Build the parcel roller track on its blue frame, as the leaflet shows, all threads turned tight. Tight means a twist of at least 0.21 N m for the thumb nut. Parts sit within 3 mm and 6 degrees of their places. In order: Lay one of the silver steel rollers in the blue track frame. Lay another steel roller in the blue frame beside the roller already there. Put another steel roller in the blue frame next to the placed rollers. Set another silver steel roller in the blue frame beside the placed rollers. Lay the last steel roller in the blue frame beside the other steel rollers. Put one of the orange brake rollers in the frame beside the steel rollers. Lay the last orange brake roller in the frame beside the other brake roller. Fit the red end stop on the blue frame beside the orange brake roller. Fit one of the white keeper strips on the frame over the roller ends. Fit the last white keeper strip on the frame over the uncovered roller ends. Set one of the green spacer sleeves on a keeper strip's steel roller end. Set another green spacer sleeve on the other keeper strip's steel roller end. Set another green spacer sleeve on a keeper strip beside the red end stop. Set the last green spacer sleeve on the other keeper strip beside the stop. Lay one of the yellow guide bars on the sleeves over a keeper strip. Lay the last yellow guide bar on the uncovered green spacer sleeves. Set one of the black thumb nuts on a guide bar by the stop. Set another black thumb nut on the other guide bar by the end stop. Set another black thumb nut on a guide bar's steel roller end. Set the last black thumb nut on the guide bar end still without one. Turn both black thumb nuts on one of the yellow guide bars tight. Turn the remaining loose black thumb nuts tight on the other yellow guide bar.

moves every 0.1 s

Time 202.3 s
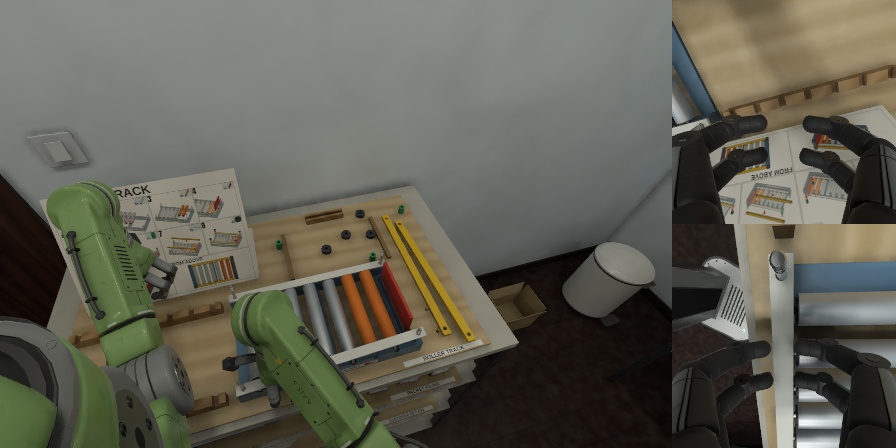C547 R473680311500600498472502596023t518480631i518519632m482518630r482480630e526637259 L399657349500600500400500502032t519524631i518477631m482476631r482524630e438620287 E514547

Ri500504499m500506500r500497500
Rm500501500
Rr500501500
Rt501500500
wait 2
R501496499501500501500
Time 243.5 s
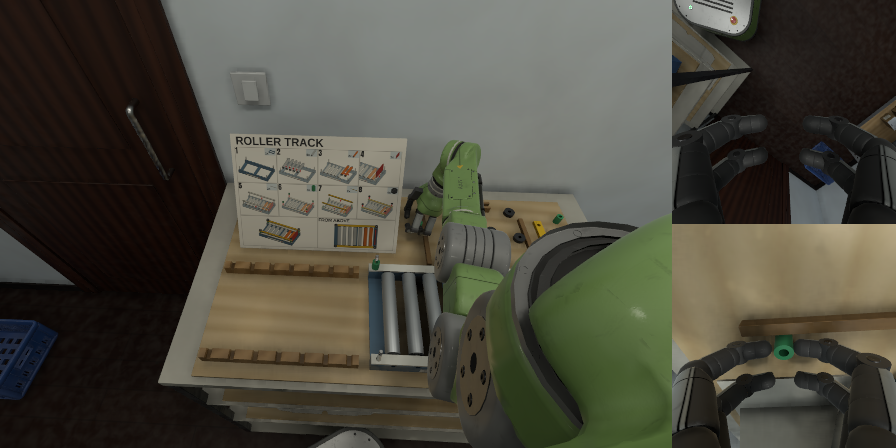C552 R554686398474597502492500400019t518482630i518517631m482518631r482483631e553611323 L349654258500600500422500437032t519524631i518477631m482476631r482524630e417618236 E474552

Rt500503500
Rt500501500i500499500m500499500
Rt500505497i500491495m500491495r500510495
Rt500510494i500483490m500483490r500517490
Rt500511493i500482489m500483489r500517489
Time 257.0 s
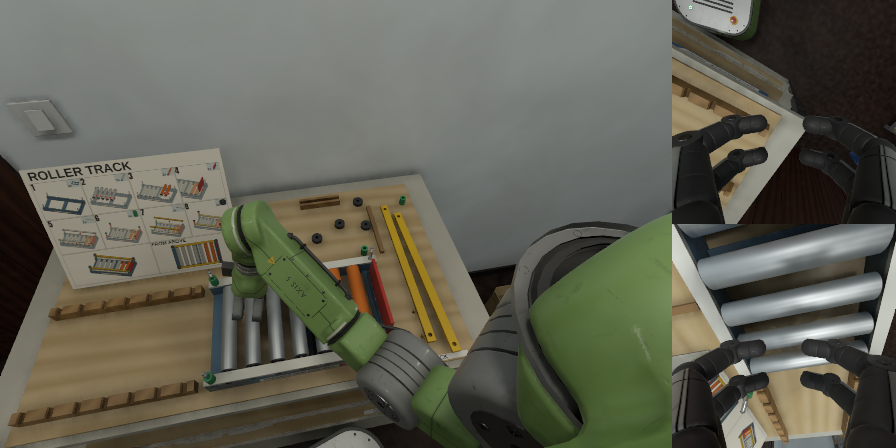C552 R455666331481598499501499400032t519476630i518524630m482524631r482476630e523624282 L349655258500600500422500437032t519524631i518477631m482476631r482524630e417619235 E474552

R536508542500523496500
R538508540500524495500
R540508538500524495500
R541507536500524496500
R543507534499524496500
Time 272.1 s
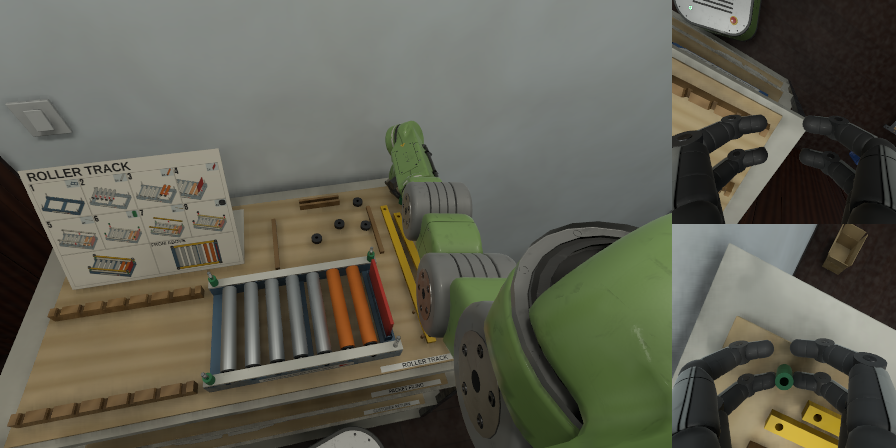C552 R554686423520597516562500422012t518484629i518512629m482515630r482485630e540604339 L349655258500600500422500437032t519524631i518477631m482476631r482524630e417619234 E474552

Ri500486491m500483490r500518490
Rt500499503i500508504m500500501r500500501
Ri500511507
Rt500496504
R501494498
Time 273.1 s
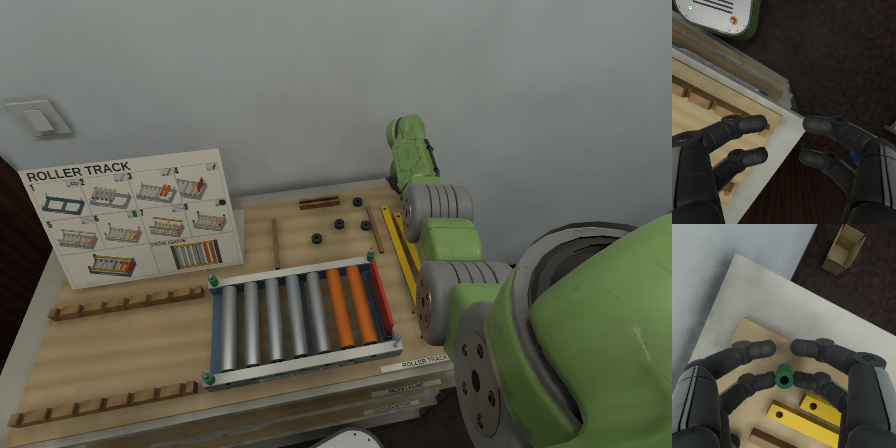C552 R554682423520597516562500422012t518486631i518514631m482515631r482485631e540603338 L349655258500600500422500437032t519524631i518477631m482476631r482524630e417619234 E474552

hold
hold
Rr500503498
Rm500497499 B499499497
B494497488
B487494474
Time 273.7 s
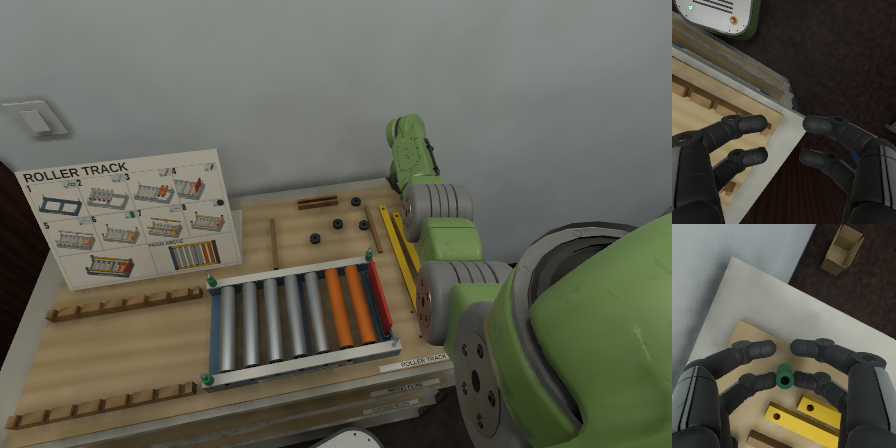C552 R554682423520597516562500422012t518486631i518514631m482515631r482485631e541603337 L349655257500600500422500437032t519524631i518477631m482476631r482524630e418619234 E474552

Rm500497498 B480491459
B474488447
B469486437
Rm500497498 B465484430
B463484426
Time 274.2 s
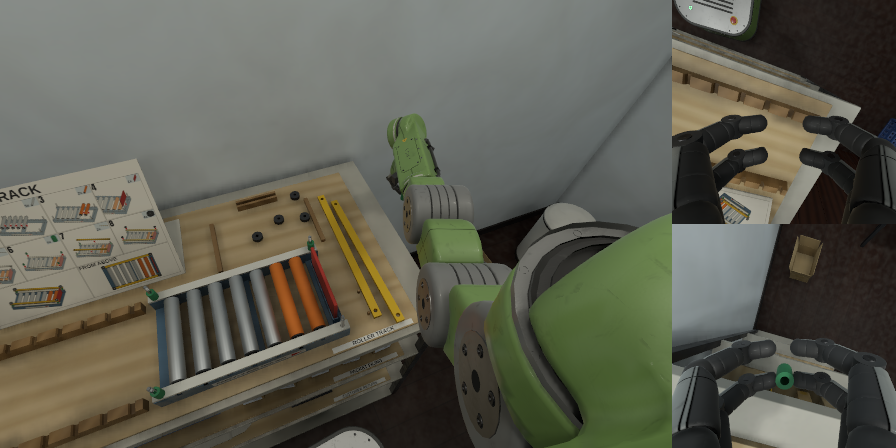C552 R554682423520597516562500422012t518486631i518514631m482515631r482485631e540604337 L349654257500600500422500437032t519524631i518477631m482476631r482524630e417619234 E474552

Rm500496499r500503499 B463484425
B464485427
B467485432
B471487440
B477489452
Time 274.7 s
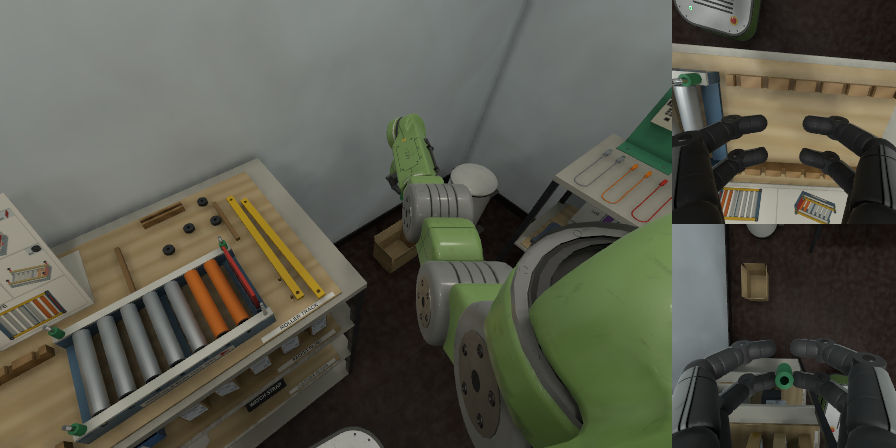C552 R553682423520597516562500422012t518486631i518514631m482515631r482485631e539603338 L348654258500600500422500437032t519524631i518477631m482476631r482524630e416619235 E474552

Rr500504498 B483492465
Rm500496498 B490495479
hold
hold
hold
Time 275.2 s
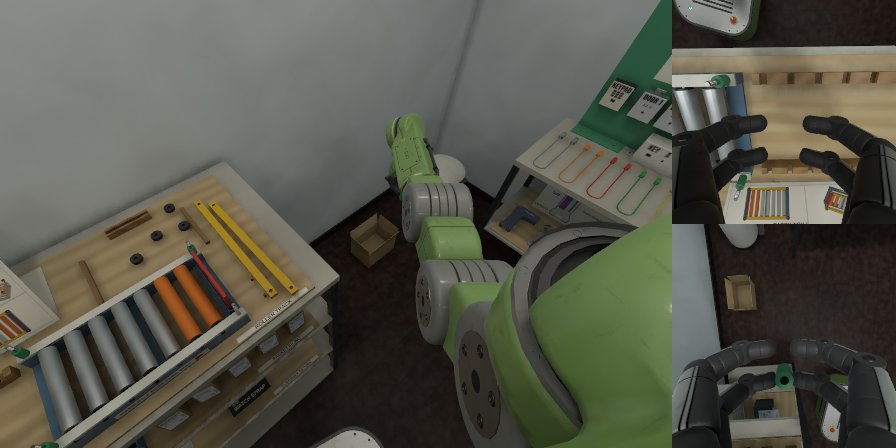C552 R553682424520597516562500422012t518486631i518514631m482515631r482485631e539603338 L348655258500600500422500437032t519524631i518477631m482476631r482524630e416619235 E474552

hold
hold
Rr500505498
hold
hold
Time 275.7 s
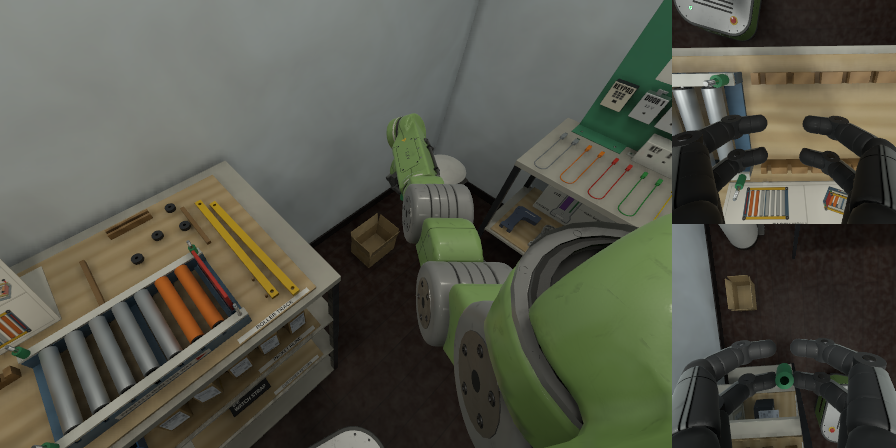C552 R554681423520597516562500422012t518486631i518514631m482515631r482485631e540603338 L349655257500600500422500437032t519524631i518477631m482476631r482524630e417619234 E474552

hold
R488497489500502500500
R477494478500503500500m500496498
R468492467500504500500
R463489462500505500500
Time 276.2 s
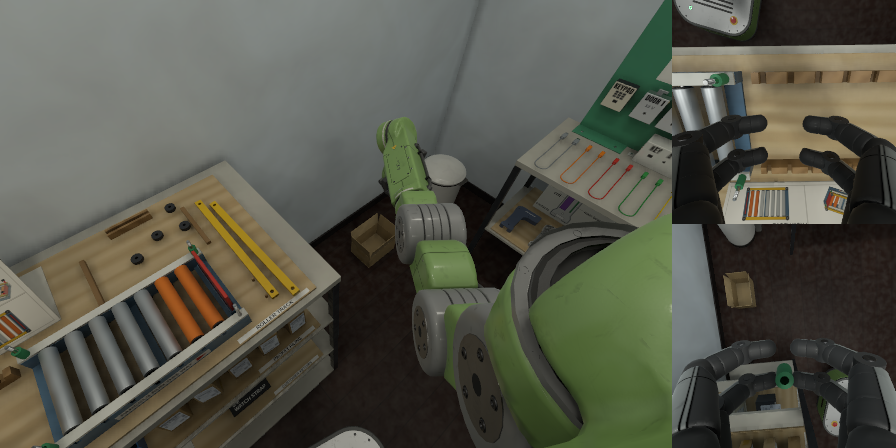C552 R546680416521597516559500419012t518486631i518514631m482515631r482485631e537609329 L349655257500600500422500437032t519524631i518477631m482476631r482524630e417619234 E474552

R459490459500506500500
R458490460499507500500
R459491461499506500500
R459491462499506500500
R459491461499506500500
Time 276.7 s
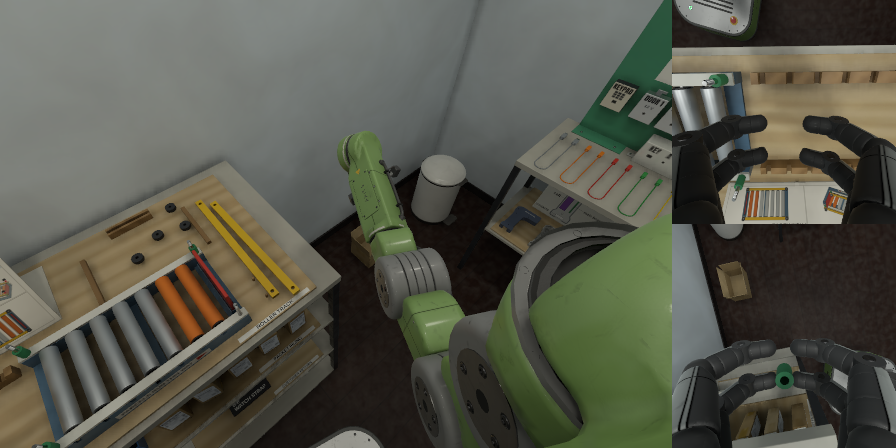C552 R524675396522596514550501414012t518486631i518514631m482515631r482485631e529616312 L349655258500600500422500437032t519524631i518477631m482476631r482524630e417619235 E474552

R459490461499506500500
R460490460499506500500
R459491460499507500500
R459491461499507500500
R459490461499506501500
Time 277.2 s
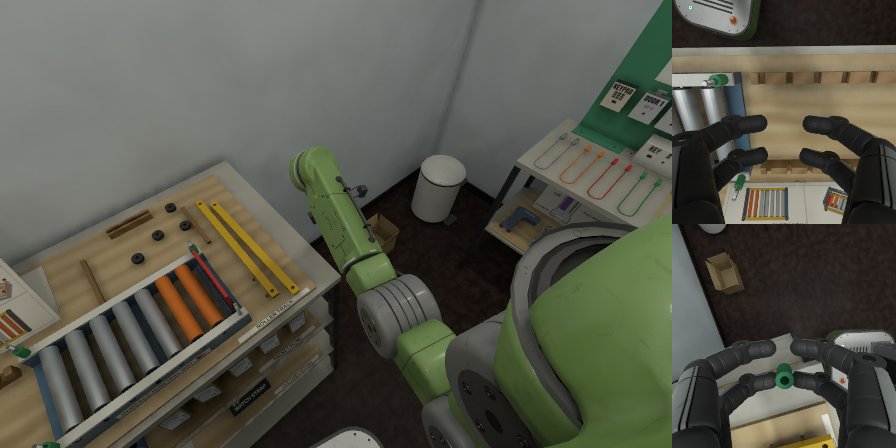C552 R503670376524596511540501409012t518486631i518514631m482515631r482486631e522617300 L349655258500600500422500437032t519524631i518477631m482476631r482524630e417619235 E474552

R459490461499506501500
R459491461499506500500
R460490461499506500500
R460491460499506500500m500495497
R460490461499506501500
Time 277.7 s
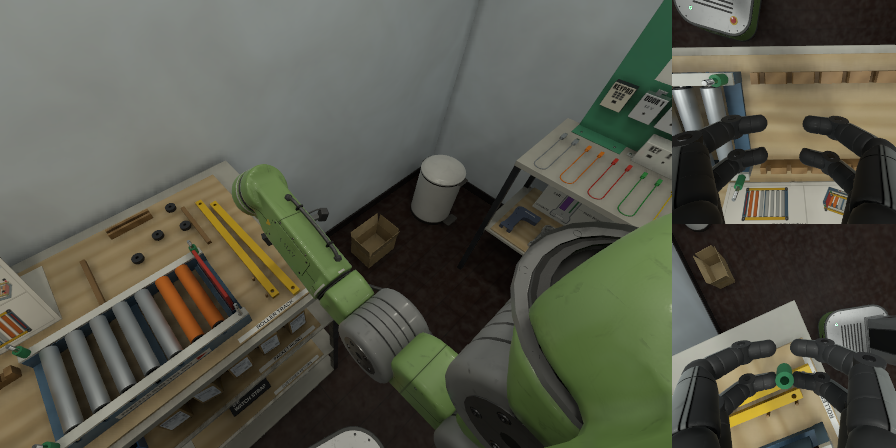C552 R481665356525596509531500405012t518486631i518514631m482514631r482485631e516615293 L349655258500600500422500437032t519524631i518477631m482476631r482524630e417619235 E474552

R460490461499506501500
R460490462500506500500
R460491462499506500500m500496498e480485494 Le499501500
R462491464499505501500
R466491467499505501500
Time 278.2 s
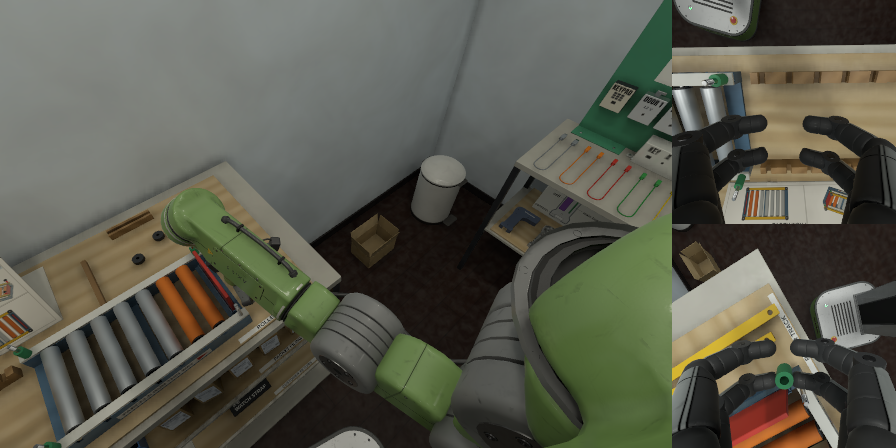C552 R459661336526596506521500402012t518486631i518514631m482514630r482485631e507610289 L349656258500600500422500437032t519524631i518477631m482476631r482524630e418620235 E474552

R475494474500504501500
R484495483500503501500
R493497491
Rr500505498
hold
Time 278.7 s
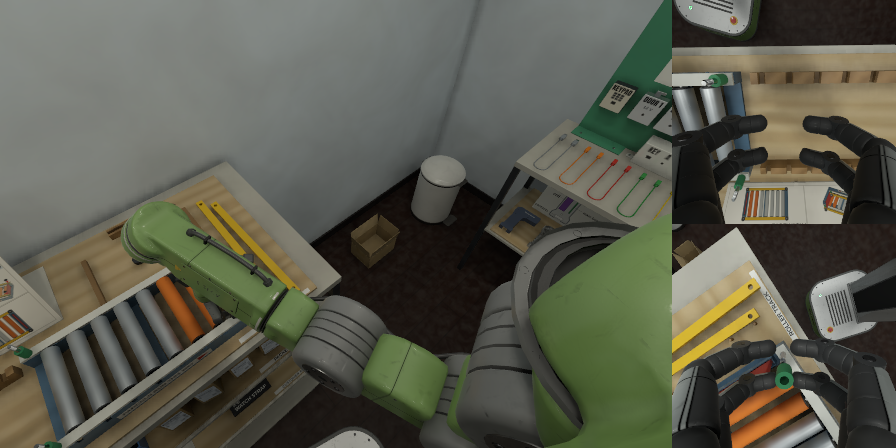C552 R451659328525597505516500401012t518486631i518514631m482514630r482485631e502609288 L349656258500600500422500437032t519524631i518477631m482476631r482524630e418620235 E474552

hold
Re499488501
Re499487501
Rm500496499e499489501
hold
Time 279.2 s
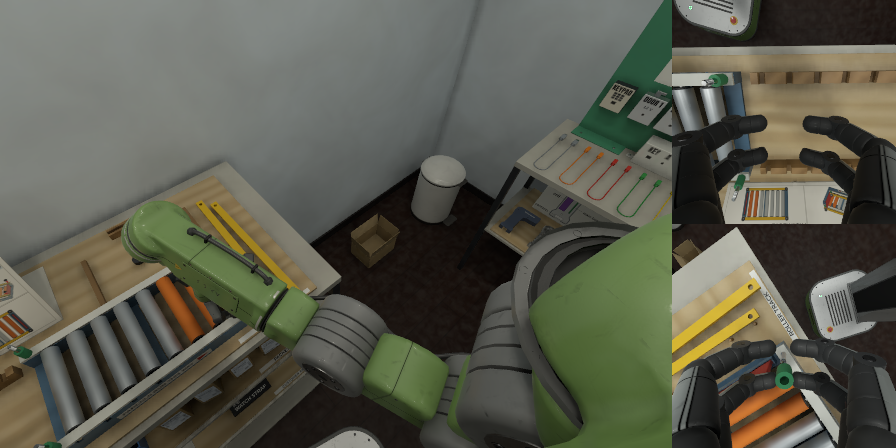C552 R451659328525597504516500401012t518486631i518514631m482514630r482486631e502608288 L349656258500600500422500437032t519524631i518477631m482476631r482524630e418620235 E474552

R502501500
R502503500499500500500
R502505500m500495498
R502505501
R503505501500500501500
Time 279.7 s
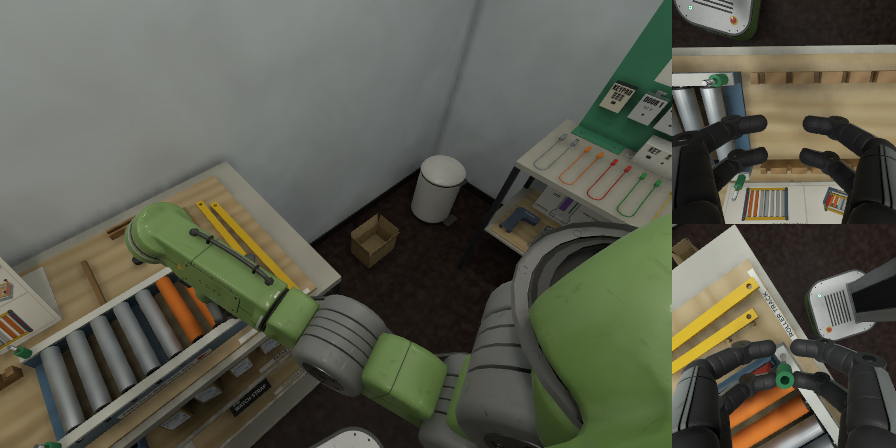C552 R451661328526597503516499401012t518486631i518514631m482515631r482486631e502609288 L349656258500600500422500437032t519524631i518477631m482476631r482524630e418620235 E474552

R502505500
R502505499
R501505499
R502506499
R501505500
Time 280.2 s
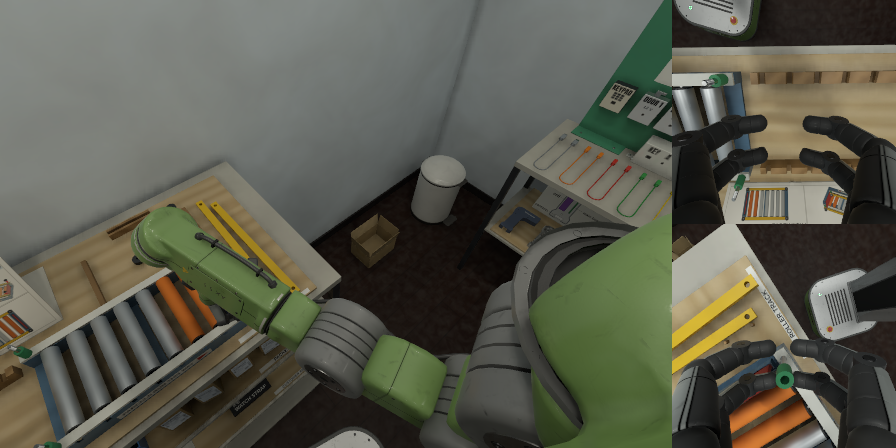C552 R452664328525597503516499401012t518486631i518514631m482515631r482486631e503611288 L349656258500600500422500437032t519524631i518477631m482476631r482524630e418620235 E474552

R501505500
R501505499
R502505499m500495497
R502505499
R502505500
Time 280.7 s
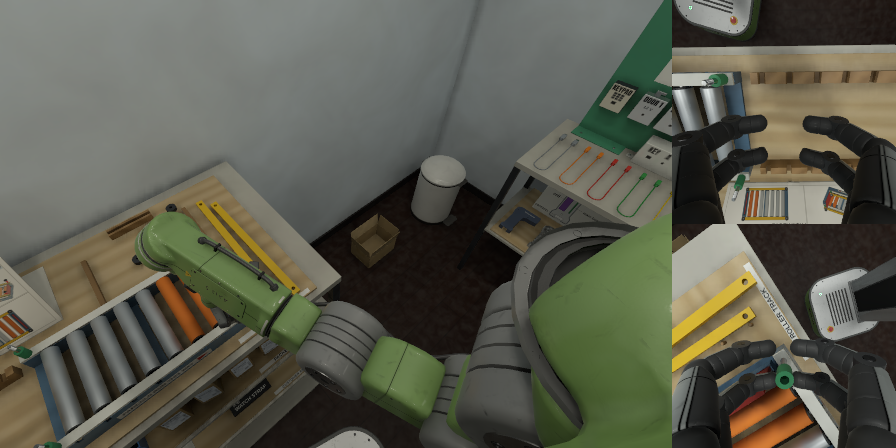C552 R452667328525597503516499401012t518486631i518514631m482514630r482486631e503613288 L349656258500600500422500437032t519524631i518477631m482476631r482524630e418620235 E474552

R501503500
Rm500495498
R502500499
hold
hold
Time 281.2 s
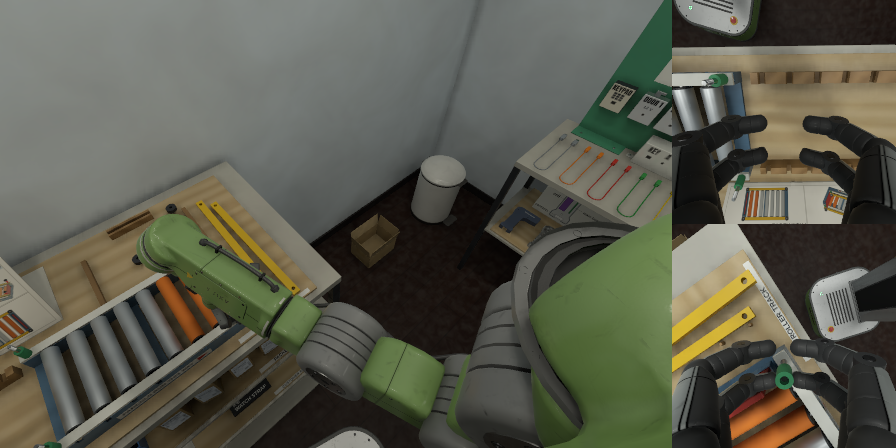C552 R452668328525597503516499401012t518486631i518514631m482514630r482486631e503614288 L349656258500600500422500437032t519524631i518477631m482476631r482524630e418620235 E474552

R501507499
R502515499
R502517500
R502514500
R502508500
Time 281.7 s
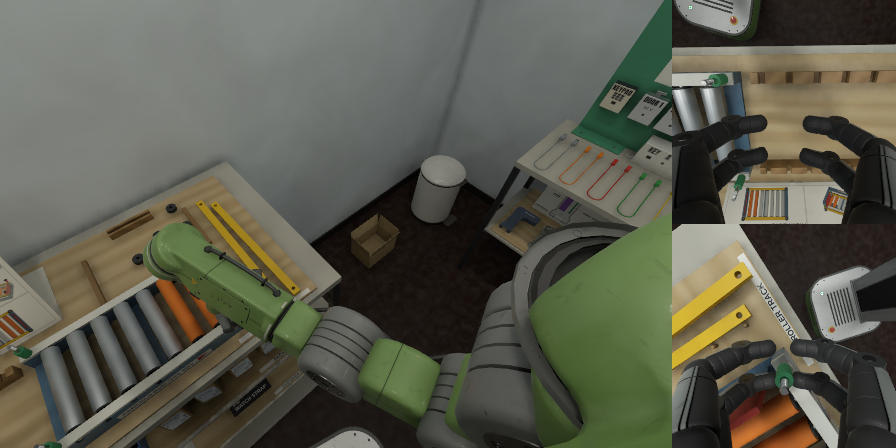C552 R452675328525597503516499401012t518486631i518514631m482514630r482486631e503618288 L349656258500600500422500437032t519524631i518477631m482476631r482524630e418620235 E474552

R502503499
hold
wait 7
Rt500498500i500503500m500498499r500503498
Rt500492500i500508500m500504499r500496499
Rt500491500i500510500m500508499r500493498
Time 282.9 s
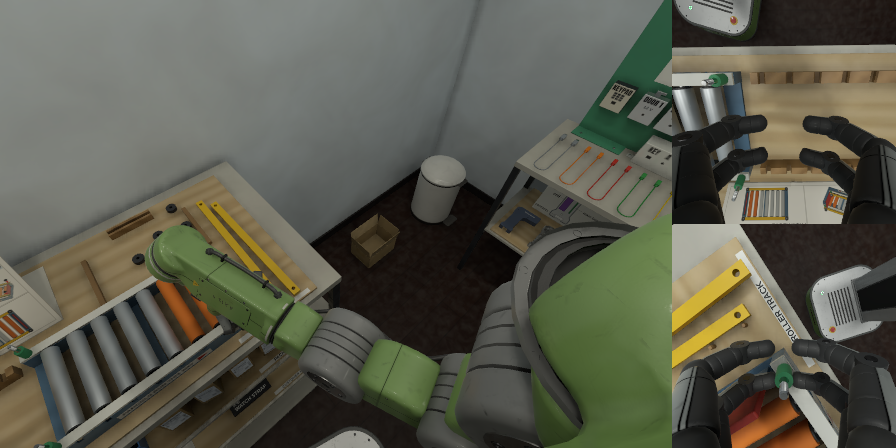C552 R452675328525597503516499401017t518483631i518516631m482515630r482484630e503619288 L349656258500600500422500437032t519524631i518477631m482476631r482524630e418620235 E474552

Rt500493500m500509499r500492499
R501499500i500504500m500507501
Rr500496501
Rr500498501
Rr500499501
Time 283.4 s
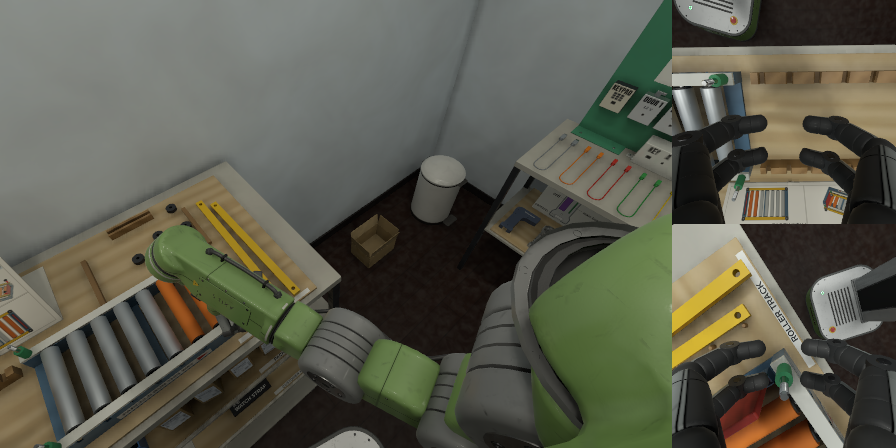C552 R452676328525597503516499401032t518476631i518524631m482524630r482476630e503619288 L349656258500600500422500437032t519524631i518477631m482476631r482524630e418620235 E474552

R501498499
R501488499
R502476501
R501468508500505501500
R501468518500512502500
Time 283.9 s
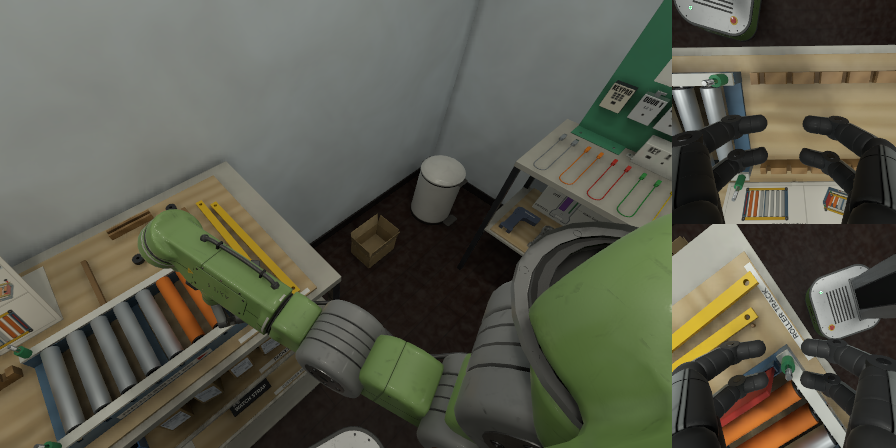C552 R451666331524597502512499401032t518476631i518524631m482524630r482476630e503614289 L349656258500600500422500437032t519524631i518477631m482476631r482524630e418620235 E474552

R500483531500520504500e492485522
R500502543500526506500
R500513548501529506500
R499516548503530506500
R499518546504529506500
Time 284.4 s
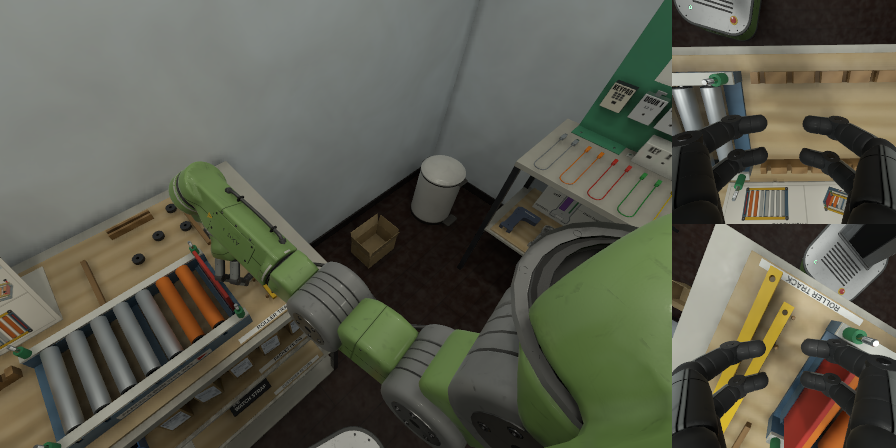C552 R450668353514599495464500407032t518476631i518524631m482524630r482476630e499613303 L349656258500600500422500437032t519524631i518477631m482476631r482524630e418620234 E474552

R500519545504529507500
R500518541504527506500
R500516537504524505500
R500512529504518505500
R501508520503513504500
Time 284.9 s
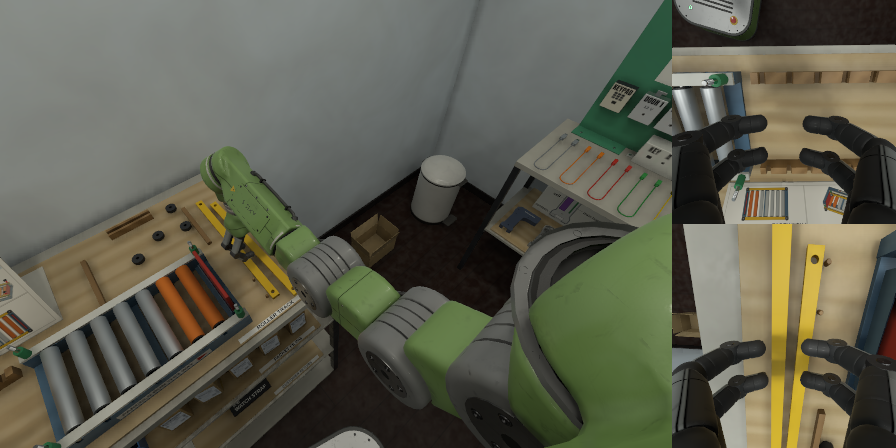C552 R449676372504600496429500429032t518476631i518524631m482524630r482476630e498614315 L349656258500600500422500437032t519524631i518477631m482476631r482524630e418620234 E474552

R501505510502507502500
hold
hold
hold
hold
hold
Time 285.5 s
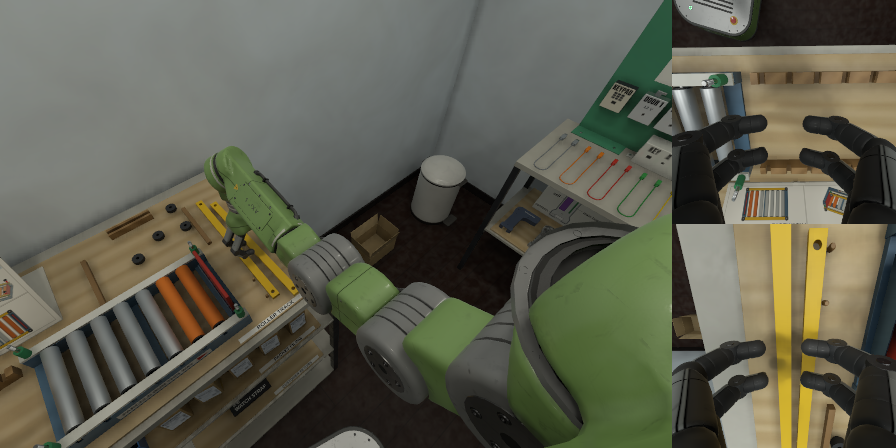C552 R449677374503600497427500432032t518476631i518524631m482524630r482476630e498614317 L349656258500600500422500437032t519524631i518477631m482476631r482524630e418620235 E474552

hold
R502500500
hold
hold
hold
R503508498
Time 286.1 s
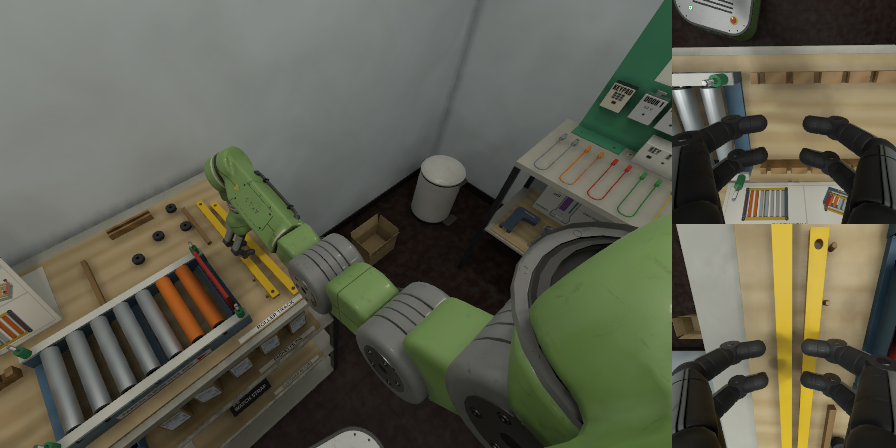C552 R449678374503600497427500432032t518476631i518524631m482524630r482476630e498614317 L349656258500600500422500437032t519524631i518477631m482476631r482524630e418620235 E474552

R504517497
R504520497
R503517499
R502514499
R501511499
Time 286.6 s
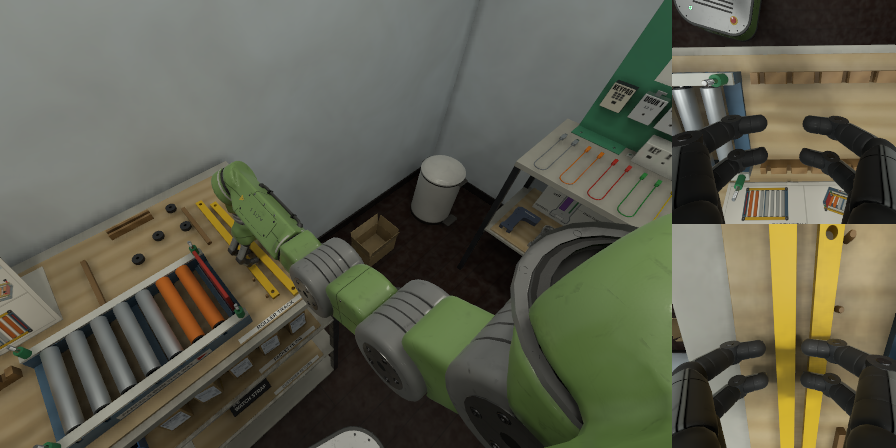C552 R450687373503600497427500432032t518476631i518524631m482524630r482476630e498616316 L349656258500600500422500437032t519524631i518477631m482476631r482524630e418620234 E474552

R501507499
hold
R502499499
hold
Rt500503500i500497500m500497500r500503500
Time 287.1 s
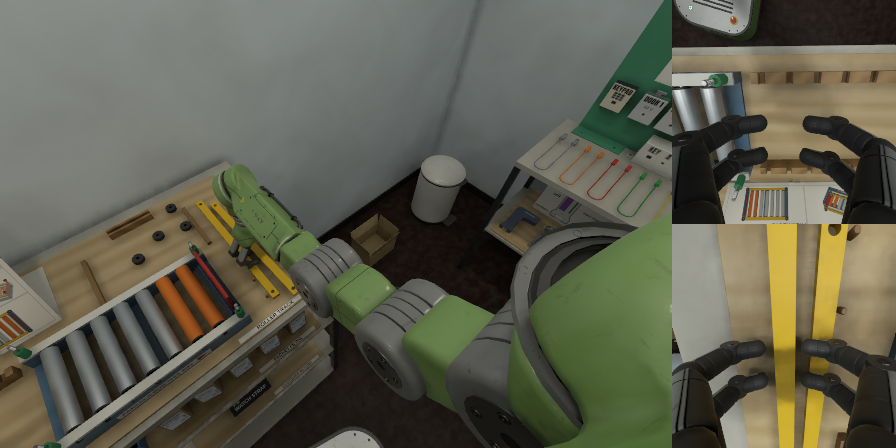C552 R450688373503600497427500432032t518476631i518524631m482524630r482476630e498616316 L349656258500600500422500437032t519524631i518477631m482476631r482524630e418620235 E474552

Rt500505500i500495500m500495500r500505500
Rt500505500i500495500
Ri500495500m500495500r500505500
Rt500502500i500495500m500495500r500505500
Rt500502500i500495500m500495500r500505500
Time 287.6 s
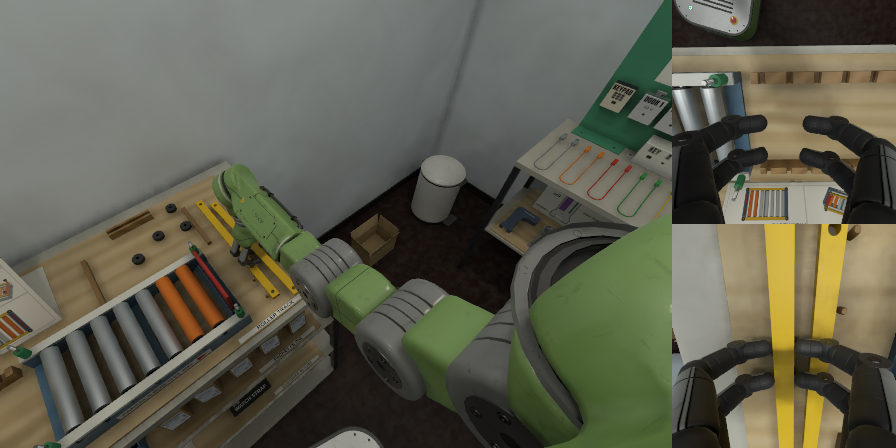C552 R450688373503600497427500432019t518482631i518517631m482517631r482483631e498616316 L349656258500600500422500437032t519524631i518477631m482476631r482524630e418620235 E474552

Rt500503500i500495500m500495500r500505500
Rt500504500i500500499m500501500r500499500
Rt500502498i500495497m500496497r500505497
Rt500506495i500488493m500488493r500512493
Rt500510493i500480489m500481489r500519489
Rt500511493i500481488m500481489r500519489
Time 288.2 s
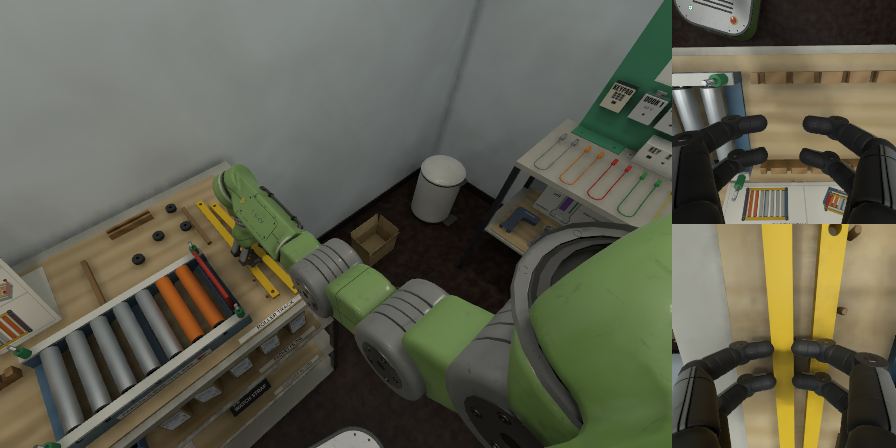C552 R450689373503600497427500432015t518484630i518515630m482515630r482484630e498616316 L349656258500600500422500437032t519524631i518477631m482476631r482524630e418620235 E474552

Ri500482489
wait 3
R501487500
R501473498500499501500
R496461489500494501500
R491457479500487500500
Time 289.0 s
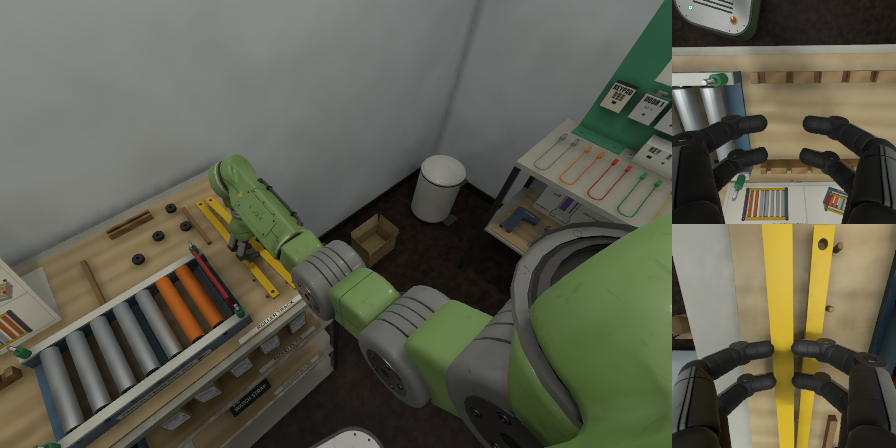C552 R449679372502600497429500430015t518484630i518515630m482515630r482484630e499616314 L349656258500600500422500437032t519524631i518477631m482476631r482524630e418620234 E474552

R486455471501481500500
R483458465500478501500
R480470460500474501500
R478482455500470500500
R476493452499468500500
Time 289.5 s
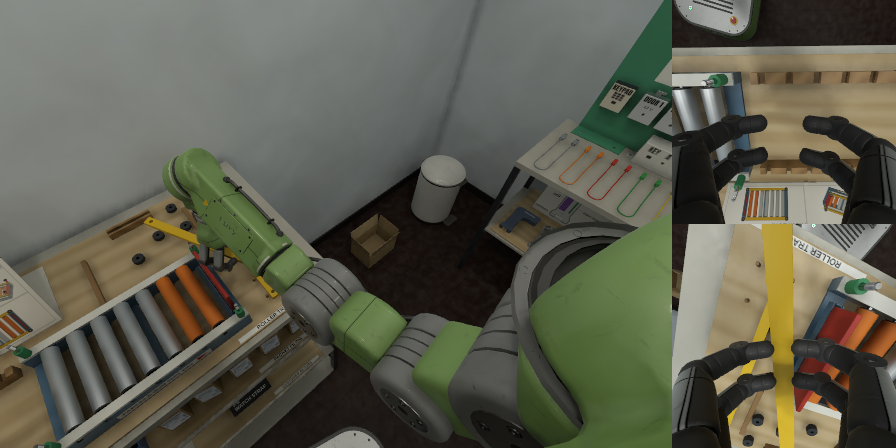C552 R441662356501600500459500409015t518484630i518515630m482515630r482484630e496614304 L349656258500600500422500437032t519524631i518477631m482476631r482524630e418620235 E474552

R475498451499467501500
R475501450499467501500
R475501450499467501500
R475500450499467501500
R476500450500467502500
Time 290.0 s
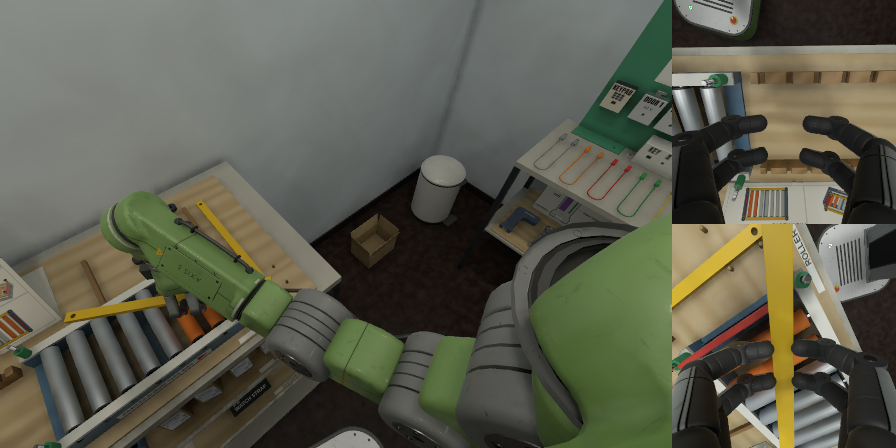C552 R425662328501600500525499403015t518484630i518515630m482515630r482484630e492614292 L349656258500600500422500437032t519524631i518477631m482476631r482524630e418620235 E474552

R477500453500469502500
R479501458499472501500
R484502468499479501500
R490502478499485501500
R496502489
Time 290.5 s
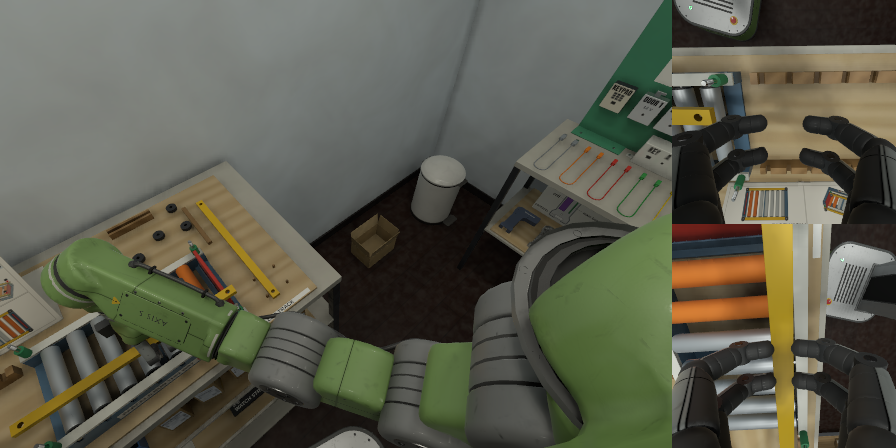C552 R415663308500600499565499424015t518484630i518515630m482515630r482484630e488614285 L349656258500600500422500437032t519524631i518477631m482476631r482524630e418620235 E474552

R500500497500498501500
R502499500
hold
hold
hold
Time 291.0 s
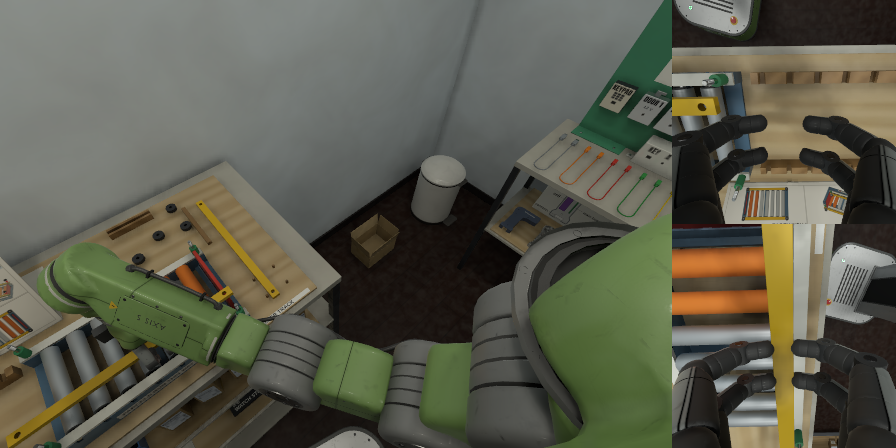C552 R415664308499600499566500425015t518484630i518515630m482515630r482484630e488614284 L349656258500600500422500437032t519524631i518477631m482476631r482524630e418620235 E474552

R507500495
R512502492
R515503490
R513501491500501501500
R508500495
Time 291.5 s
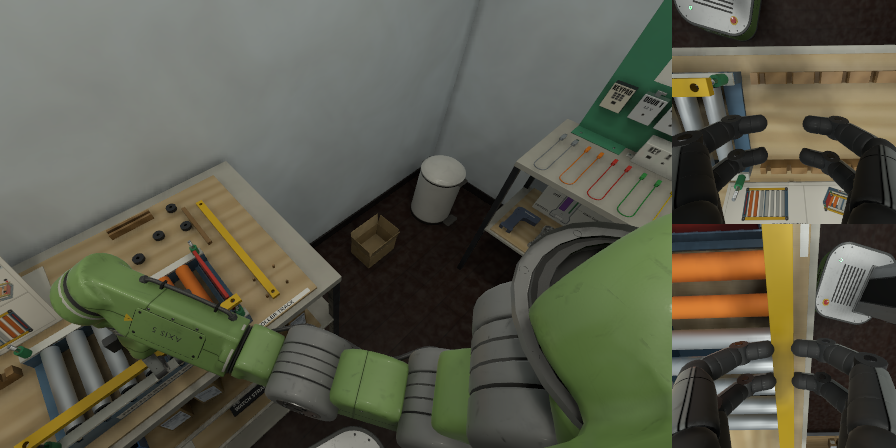C552 R420665304498600500565501424015t518484630i518515630m482515630r482484630e493617282 L349655258500600500422500437032t519524631i518477631m482476631r482524630e418620235 E474552

R503500498
hold
hold
R502501500500500499500
R502504500
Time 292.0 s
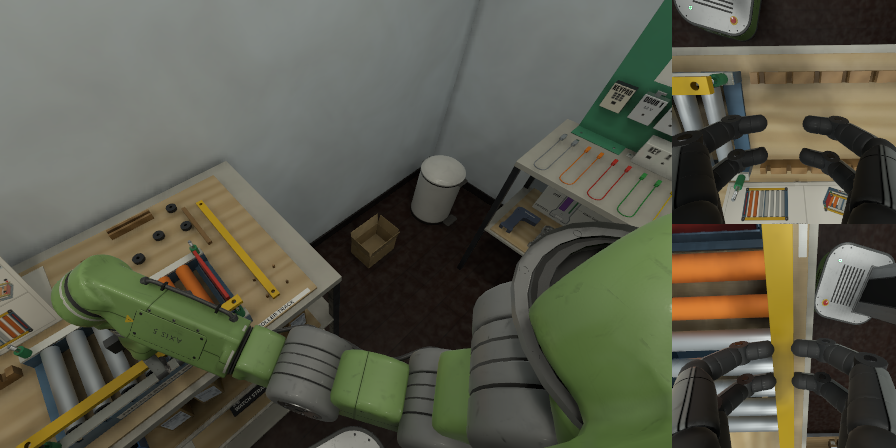C552 R420666304500600500565500424015t518484630i518515630m482515630r482484630e493618282 L349656258500600500422500437032t519524631i518477631m482476631r482524630e418620235 E474552

R502505499
R502504499
R502503500
R501504500
hold
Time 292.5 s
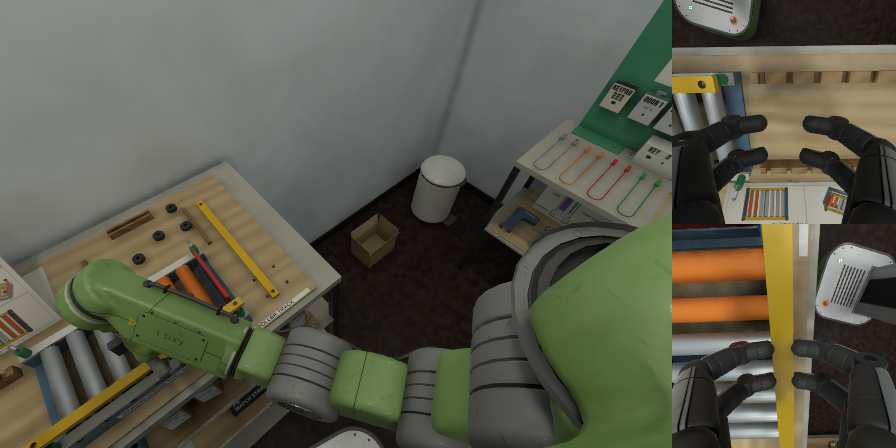C552 R420669304500600499565500424015t518484630i518515630m482515630r482484630e493619282 L349656258500600500422500437032t519524631i518477631m482476631r482524630e418620235 E474552

hold
hold
hold
R502502499
R502505499
R502506499
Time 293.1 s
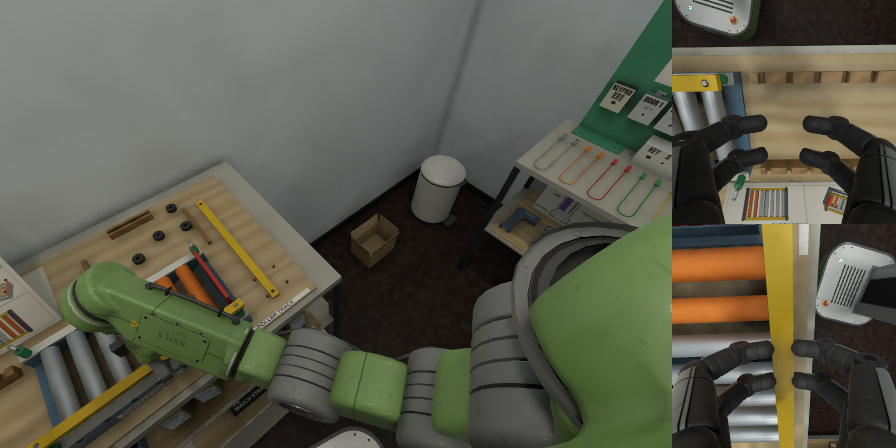C552 R420670304500600500565500424015t518484630i518515630m482515630r482484630e493619281 L349656258500600500422500437032t519524631i518477631m482476631r482524630e418620235 E474552

R501506500
R502506500
R502505500
Rt500510495
hold
